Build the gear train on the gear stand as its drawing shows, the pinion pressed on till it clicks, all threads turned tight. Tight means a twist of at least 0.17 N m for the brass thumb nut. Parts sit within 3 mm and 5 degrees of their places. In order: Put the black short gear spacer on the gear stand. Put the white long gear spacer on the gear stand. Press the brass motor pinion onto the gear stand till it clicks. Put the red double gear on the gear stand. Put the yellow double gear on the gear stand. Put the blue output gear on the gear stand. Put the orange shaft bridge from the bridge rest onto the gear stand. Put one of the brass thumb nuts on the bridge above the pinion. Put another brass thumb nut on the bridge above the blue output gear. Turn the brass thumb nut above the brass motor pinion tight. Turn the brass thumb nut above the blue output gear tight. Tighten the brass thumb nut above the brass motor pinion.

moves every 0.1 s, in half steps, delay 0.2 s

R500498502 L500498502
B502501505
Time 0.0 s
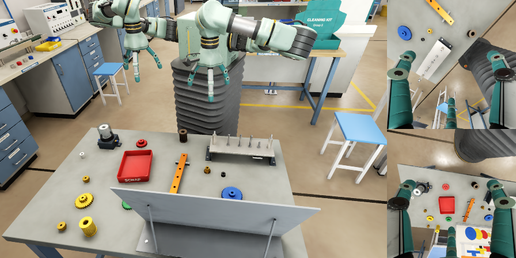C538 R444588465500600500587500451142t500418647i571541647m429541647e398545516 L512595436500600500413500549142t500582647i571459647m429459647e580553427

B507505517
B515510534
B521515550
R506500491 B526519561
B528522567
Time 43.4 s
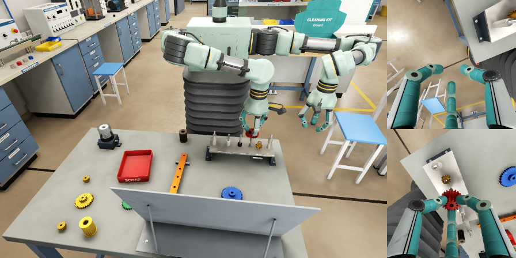C538 R555635421500600500412500453021t500482646i516509647m484510646e487557431 L612630422500600500400500507038t500527647i523486647m477487647e664574470

R498512502
R498518502
R498526502
R498530502
R498532502
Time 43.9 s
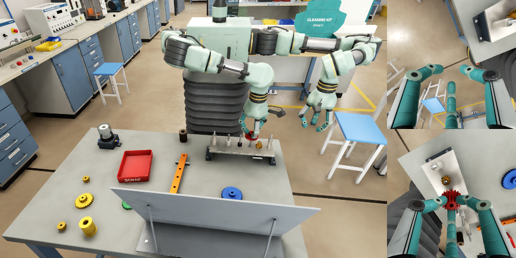C538 R555638421500600500413500451021t500482646i516509647m484510646e487559431 L612630422500600500400500507038t500527647i523486647m477487647e664574470

R498532502
R498530502
R498524502
R498518502
R498514500
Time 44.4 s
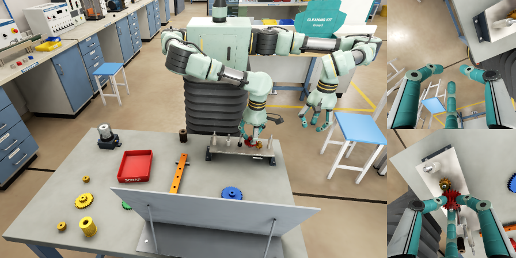C538 R555646421500600500413500451021t500482646i516509646m484509646e488564430 L612630422500600500400500507038t500527647i523486647m477487647e664574470

R498512502
R498510502
R498508502
Rm509494496
hold
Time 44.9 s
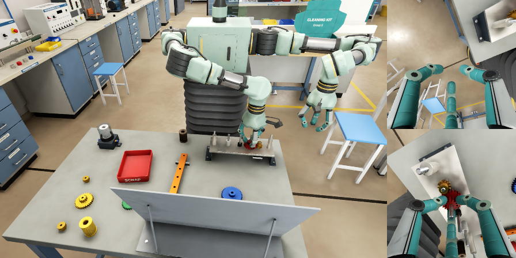C538 R555649421500600500413500451021t500482646i516509646m484509646e488567430 L612630422500600500400500507038t500527647i523486647m477487647e664574470

R498498502
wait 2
Rt500504499i495496498m505497498
Rt500501500i499500500m501500500
Rt500499500i501501500m499501500
Rt500497500i503501500m498501500
Rt500496500i504502500m497502500
Rt500494500i507504500m494503500
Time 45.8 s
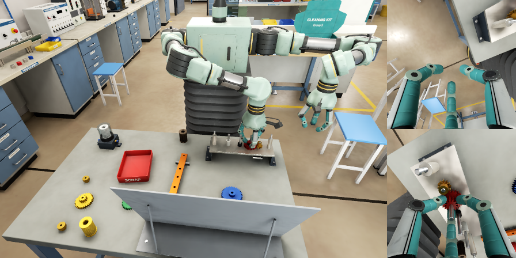C538 R555650421500600500413500451023t500480646i517510647m482510647e489568430 L612630422500600500400500507038t500527647i523486647m477487647e664574470

Ri507504500m494504500
Ri506504500m494504500
Ri505503500m496503500
Rt500499500i501500500m499501500
Ri498499500m501500500
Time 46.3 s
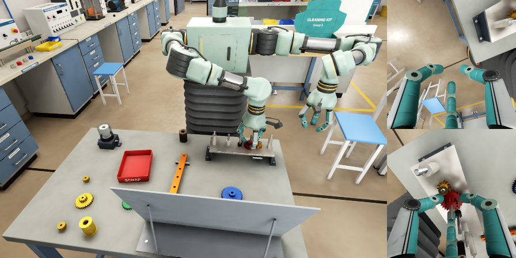C538 R555650421500600500413500451038t500474646i524514647m476513646e489568430 L612630422500600500400500507038t500527647i523486647m477487647e664574470

R498496502m502499500
R498490502
R498480502
R498464502
R496448503
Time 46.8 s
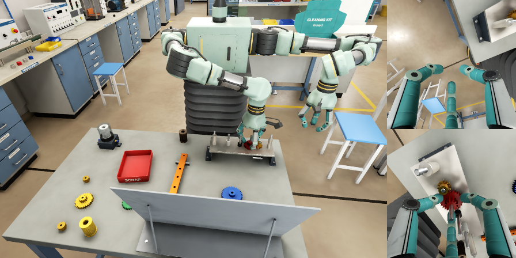C538 R555650421500600500413500451039t500473646i524514646m476514646e489567430 L612630422500600500400500507038t500527647i523486647m477487647e664574470

R496436503
R498432502
R498438502
R498452502
R498470502
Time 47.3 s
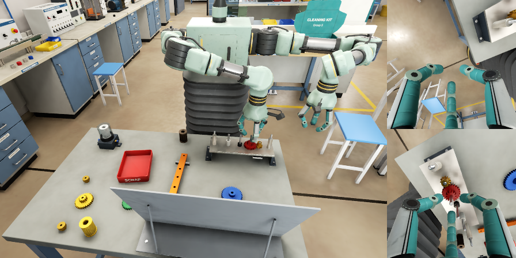C538 R555639421500600499413500451039t500473646i524514646m476514646e487560431 L612630422500600500400500507038t500527647i523486647m477487647e664574470

R498486502
hold
hold
B500500501
B499498508
B497494521
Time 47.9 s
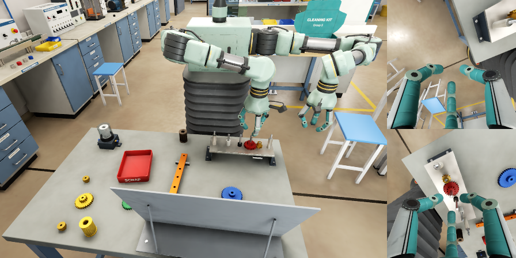C538 R555633421500600500413500451039t500473646i524514646m476514646e487556432 L612630422500600500400500507038t500527647i523486647m477487647e664574470

B495490536
B494487550
B493484561
B491482568
B491481573
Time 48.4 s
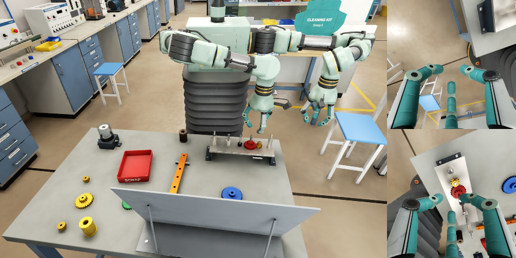C538 R561633426500600500418500443039t500473646i524514646m476514646e492556430 L618630433500600500400500497038t500527647i523486647m477487647e665574485

B491481574
B491481572
B492482566
B493485557
B495488545
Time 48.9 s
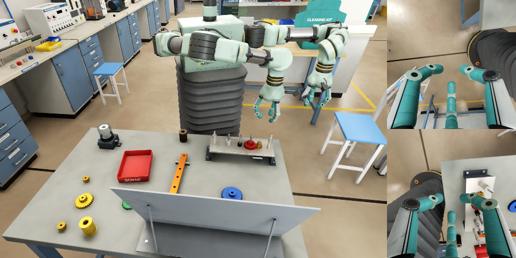C538 R575633444500600500435500424039t500473646i524514646m476514646e508556430 L629630465500600500404500471038t500527647i523486647m477487647e660574528

B496492531
B498496515
hold
hold
hold
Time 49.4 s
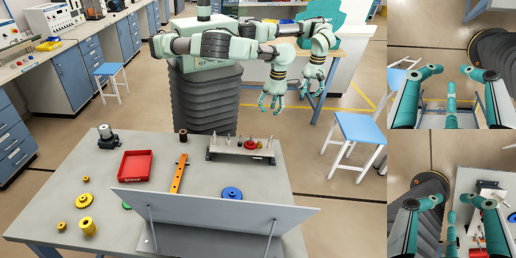C538 R581633455500600500447500415039t500473646i524514646m476514646e517556431 L631630483500600500410500457038t500527647i523486647m477487647e653574550

hold
hold
R481484495500502500500
R463474486500504500500
R436472471500506500500
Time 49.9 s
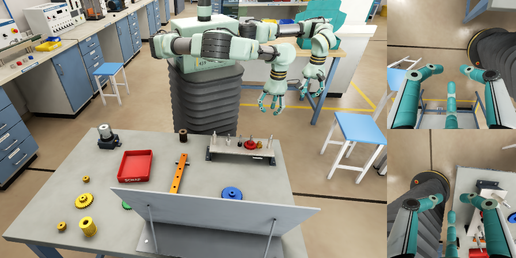C538 R581633454500600500447500415039t500473646i524514646m476514646e517556431 L631630483500600500409500457038t500527647i523486647m477487647e653574550

R414478463500508500500
R398484454500510500500
R389488451500510500500
R385494450500510502500
R385496450500510502500
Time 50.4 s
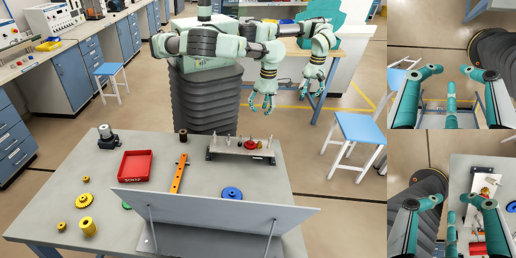C538 R567628448501600500443500418039t500473646i524514646m476514646e503551423 L631630483500600500409500457038t500527647i523486647m477487647e653574550

R385500450500512502500
R383502448500512500500
R383504448500512500500
R383504448500510500500
R385504450500510502500
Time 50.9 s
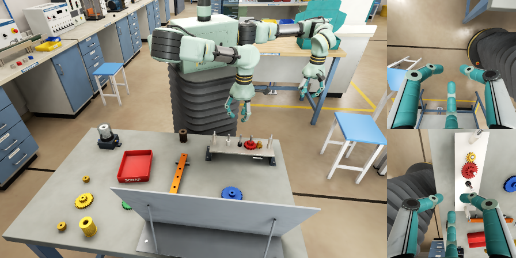C538 R541628436501600500436500423039t500473646i524514646m476514646e477549415 L631630483500600500410500457038t500527647i523486647m477487647e653574550

R385506450500510502500
R385506450500510502500
R385508448500512500500
R385508448500512500500
R385508448500512500500
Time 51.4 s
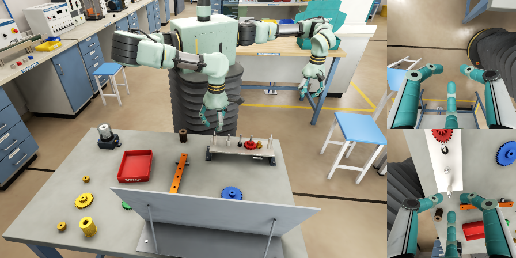C538 R515630423500600500430500429039t500473646i524514646m476514646e448550414 L631630483500600500409500457038t500527647i523486647m477487647e653574550

R385510450500510502500
R385512450498510502500
R385512450498510500500
R385510450498512500500
R385512450500512500500
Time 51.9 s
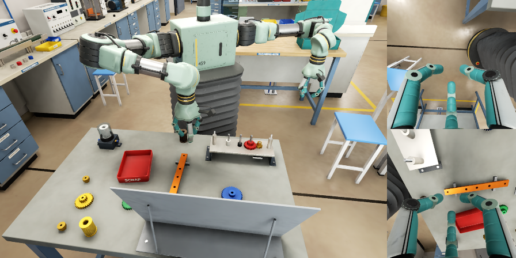C538 R490632411500600500424500435039t500473646i524514646m476514646e422554421 L631630483500600500410500457038t500527647i523486647m477487647e653574550

R385514448500512502500
R387514450500510502500
R387514450500510502500
R387516450498510500500
R387516450498510500500e457534534
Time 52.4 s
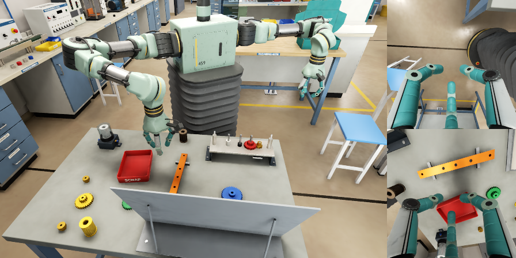C538 R464636399500600500418501442039t500473646i524514646m476514646e403559432 L631630483500600500410500457038t500527647i523486647m477487647e653574550

R387518450498510500500e465540529
R387518450500512502500
R387520450500512502500
R387520451498512500500
R387522451498510500500
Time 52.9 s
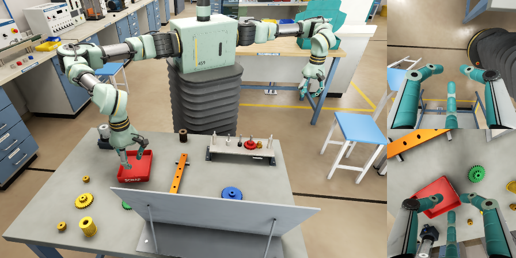C538 R438640387501600500414501449039t500473646i524514646m476514646e393567440 L630630483500600500409500457038t500527647i523486647m477487647e653574550

R389524451498510500500
R391528451500510502500
R394530452498510502500
R407532458498510502500
R425532467498508500500
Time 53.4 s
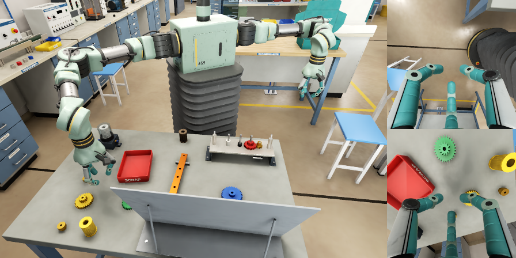C538 R413646375501600501410501457039t500473646i524514646m476514646e392570440 L630630483500600500409500457038t500527647i523486647m477487647e653574550

R451528478498506500500
R470524489
R487514496
hold
hold
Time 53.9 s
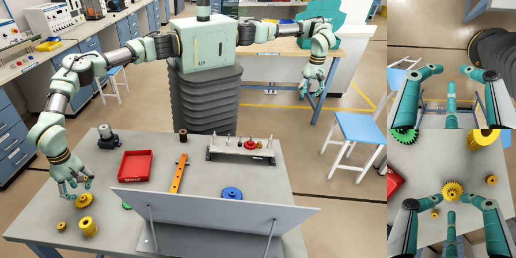C538 R397653367501600500408501462039t500473646i524514646m476514646e397574435 L630630483500600500409500457038t500527647i523486647m477487647e653574550

hold
R501496504500502500500
hold
R501500504
R503508504
R503520504500500502500
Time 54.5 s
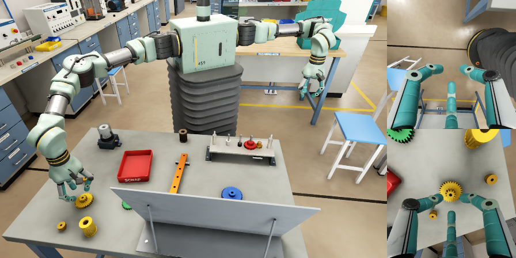C538 R396654367500600500407500463039t500473646i524514646m476514646e397575435 L630630483500600500410500457038t500527647i523486647m477487647e653574550

R505530503
R503534504
R503532504
R501526504
R500518502
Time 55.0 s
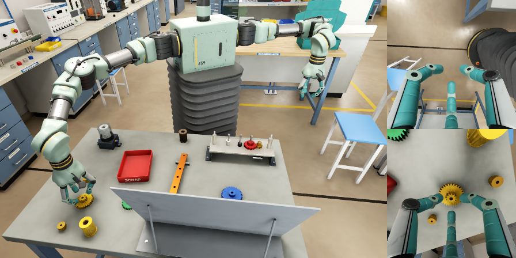C538 R397660367499600500407500463039t500473646i524514646m476514646e399577434 L630630483500600500409500457038t500527647i523486647m477487647e653574550

R500510502
hold
hold
hold
hold
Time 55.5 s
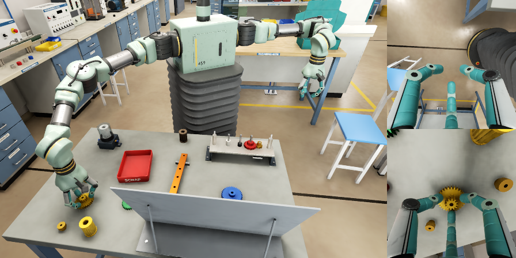C538 R397664367499600500407500463039t500473646i524514646m476514646e400580433 L630630483500600500409500457038t500527647i523486647m477487647e653574550

hold
hold
R505496503
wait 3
Rt500504500i497498500m503498500
Ri496498500m504498500
Rt500504500i496498500m504498500
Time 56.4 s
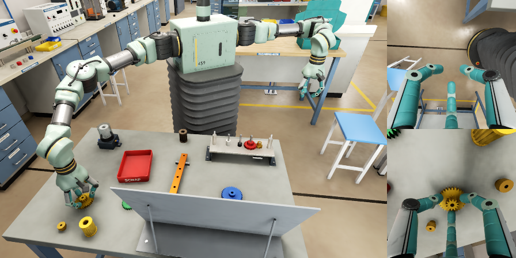C538 R398664368499600500407500463038t500473646i523514646m477514646e399579433 L630630483500600500409500457038t500527647i523486647m477487647e653574550

Rt500504500i496498500m504498500
Rt500504500i496498500m504498500
Rt500504500i496497500m504498500
Rt500504500i500499500m499500500
Rt500501500i498499499m501499499
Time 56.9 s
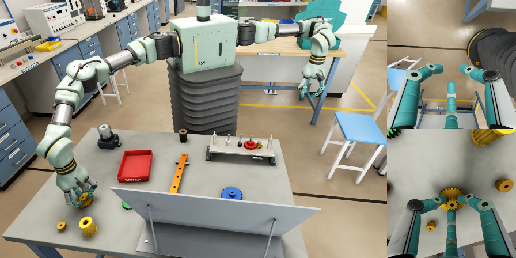C538 R398664368500600500407500463026t500480646i518511647m482511647e399579433 L630630483500600500409500457038t500527647i523486647m477487647e653574550

Rt500503498i494497497m506497497
Rt500506497i489495495m511494495
R500496502t500508497i488494495m512493495
R500492502t500507497
R500486502m510495496
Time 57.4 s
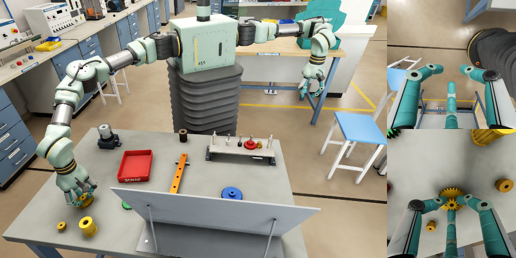C538 R398664368500600500407500463022t500482646i516510646m483510646e399579433 L630630483500600500409500457038t500527647i523486647m477487647e653574550

R501476504i491494495
R503466504
R511448506
R526432511e490464512
R550420519e483456519
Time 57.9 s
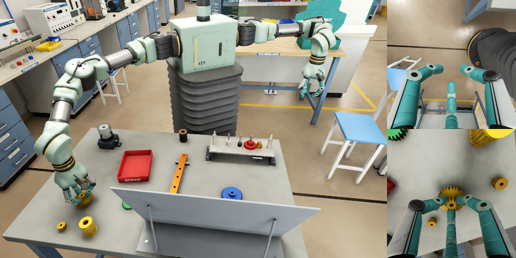C538 R398660368499600500407500463021t500482646i516510646m483509646e398578434 L630630483500600500409500457038t500527647i523486647m477487647e653574550

R572418529
R594426536
R603436540502500500500
R609448541
R611454543
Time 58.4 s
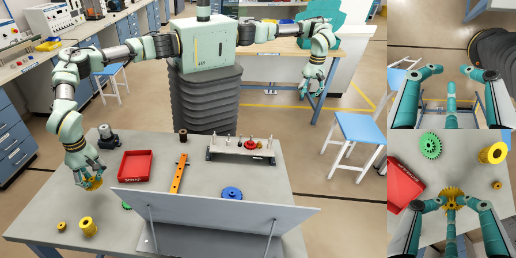C538 R412644373499600500407499463021t500482646i516509646m483509646e394569439 L630630483500600500410500457038t500527647i523486647m477487647e653574550

R613462542
R616466544
R616470544
R616472544e535476469
R616476544e544474463
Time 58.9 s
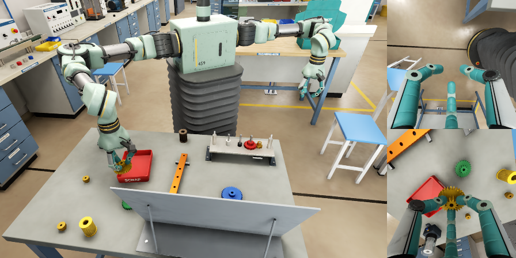C538 R438635382499600500407499463021t500482646i516509646m483509646e395565438 L630630483500600500409500457038t500527647i523486647m477487647e653574550

R616478544t500508496i492493495m511496495
R616482546
R618482545
R618486545
R618488544
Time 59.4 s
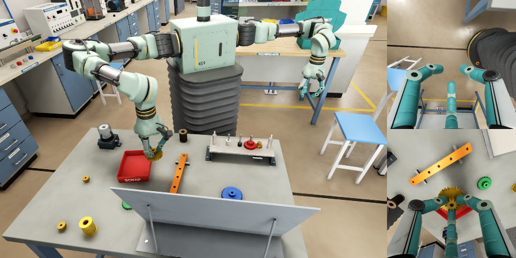C538 R464630392499600500407499463021t500482646i517509646m484510646e405560430 L631630483500600500409500457038t500527647i523486647m477487647e653574550

R616490544
R616490544
R616492546t500507497i490494496m509494496
R618492545
R618494545
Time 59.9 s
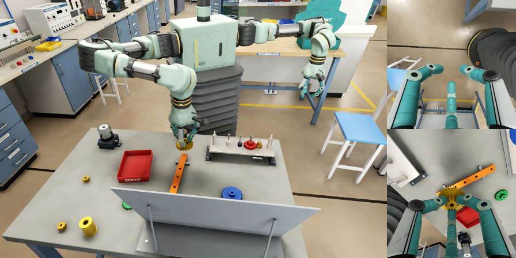C538 R491628402499600501407499463021t500482646i517509646m484510646e422557420 L631630483500600500409500457038t500527647i523486647m477487647e653574550

R616496544
R616498544
R616500544
R616502544
R612506545
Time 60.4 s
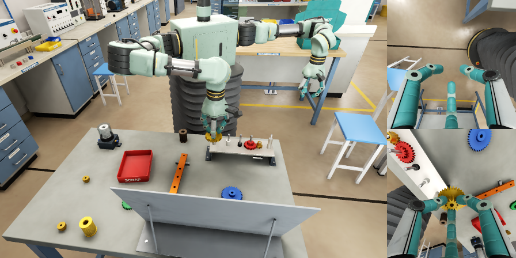C538 R519628412499600501407499463021t500482646i516509646m484510646e447556413 L631630483500600500409500457038t500527647i523486647m477487647e653574550

R599510541
R583510534
R557512522
R535512514
R514508508
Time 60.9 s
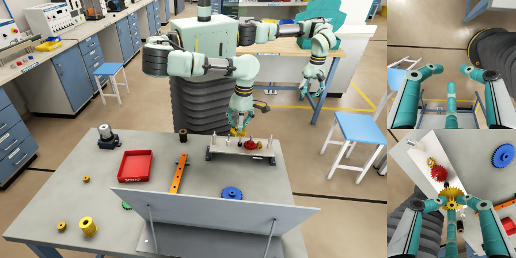C538 R542630421499600501407499463021t500482646i516509646m484510646e472558412 L631630483500600500410500457038t500527647i523486647m477487647e653574550

hold
hold
hold
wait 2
R496498501
R494498499
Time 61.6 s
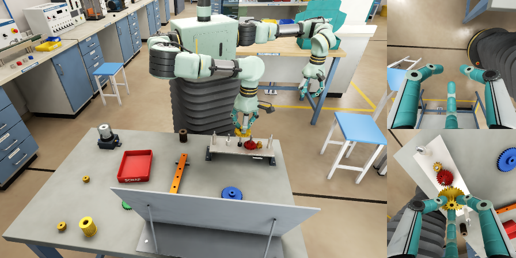C538 R545632422500600501407500463021t500482646i516509646m484510646e477560412 L631630483500600500409500457038t500527647i523486647m477487647e653574550

hold
R496498501
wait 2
R497502505
R495508505498502498500
R493512505498504498500
R492510503
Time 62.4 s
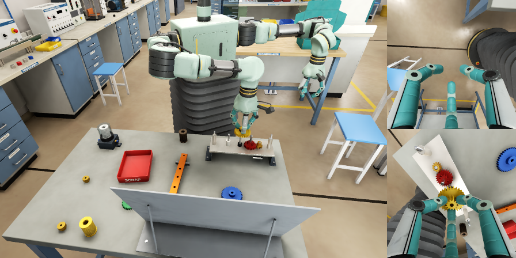C538 R545632422500600501407500463021t500482646i516509646m484510646e476560412 L631630483500600500409500457038t500527647i523486647m477487647e653574550

R494508503
R496508503500502500500
R498510502
R498512502
R498518500
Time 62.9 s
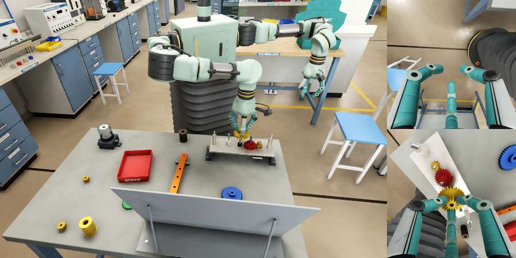C538 R544635422500600500406500465021t500482646i516509646m484510646e476562412 L631630483500600500409500457038t500527647i523486647m477487647e653574550

R498526500
R498532502
R498532502
R498524500
R498518500
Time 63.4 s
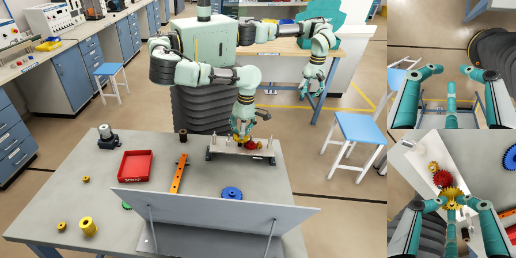C538 R544640423500600500406500465021t500482646i516509646m484510646e477565411 L631630483500600500409500457038t500527647i523486647m477487647e653574550

R498512500
R498512502
R498510502
R498510500
hold
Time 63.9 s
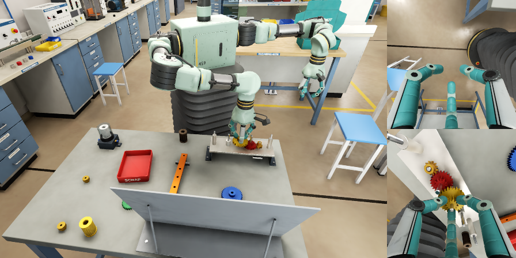C538 R545645422500600500406500465021t500482646i516510646m484510646e477569411 L631630483500600500409500457038t500527647i523486647m477487647e653574550

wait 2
Rt500503499i495496498m505497498
Rt500501500i499500500m501500500
Rt500499500i501501500m499501500
Rt500497500i502501500m498501500
Rt500496500i504501500m497502500
R496498503t500494500i506503500m495503500
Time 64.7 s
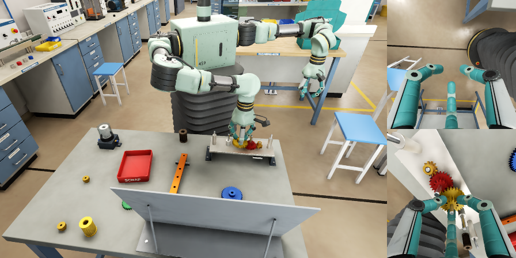C538 R545647422500600500406500465024t500481646i517511647m482511647e477570411 L631630483500600500410500457038t500527647i523486647m477487647e653574550

Rt500495500
hold
Rt500498500
hold
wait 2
R498490500
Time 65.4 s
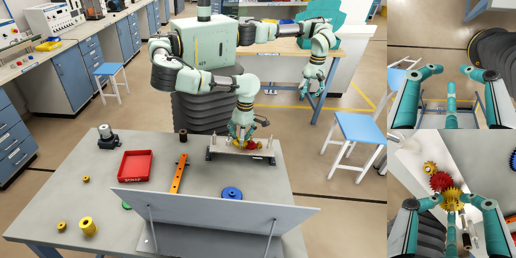C538 R545647423500600500406500465038t500473646i523514647m477514647e477570411 L631630483500600500409500457038t500527647i523486647m477487647e653574550

R498476500
R498456498
R495440495
R488444470
R477466431
R467494398
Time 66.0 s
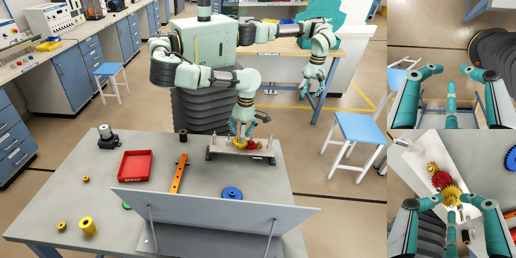C538 R544641422500600500406500465038t500473646i523514647m477514647e476565411 L631630483500600500409500457038t500527647i523486647m477487647e653574550

R462516383
R462528383
R465534384
R465538386
R465542388
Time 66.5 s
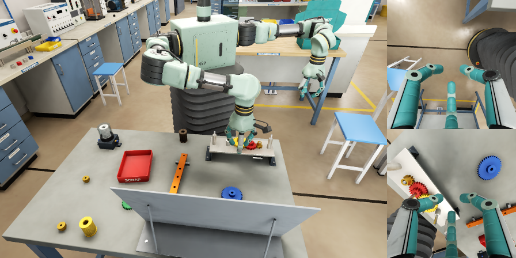C538 R539639401500600500406500465038t500473646i523514647m477514647e470565411 L631630483500600500409500457038t500527647i523486647m477487647e653574550

R467544398
R472544414
R481540438
R487532462
R493522483
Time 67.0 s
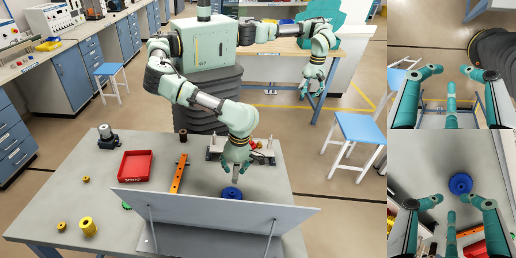C538 R532649376500600501406500465038t500473646i523514647m477514647e472573410 L631630483500600500409500457038t500527647i523486647m477487647e653574550

R495510495
hold
hold
hold
R496506501t500501500i497498499m503498499
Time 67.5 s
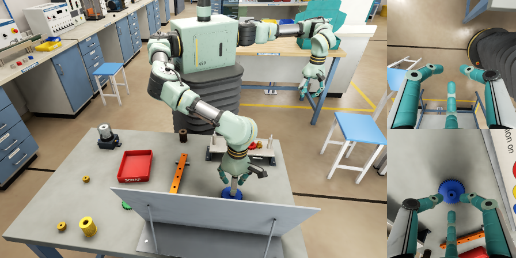C538 R530654371500600500406500465038t500473646i523514647m477514647e474577411 L631630483500600500410500457038t500527647i523486647m477487647e653574550

R496516501t500505498i493495497m507496497
R496528503t500501500i498498499m502498499
R498534502t500499501i502501501m497501501
R498536502m496502502
R498532500i503502501
R496526501
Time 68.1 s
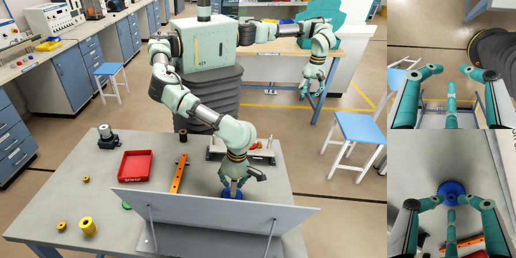C538 R530659371500600500406500465032t500475646i520511645m480512645e475580411 L631630483500600500410500457038t500527647i523486647m477487647e653574550

R496516503
hold
R498502502
hold
R498498502
